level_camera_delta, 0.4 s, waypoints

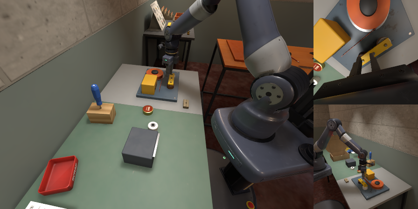R 87 433 746, 0 100 -1, 51 1 86, 26. Base. Camera 534, 2 68 73, 100 -3 0

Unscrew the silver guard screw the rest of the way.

R521510517500526500500
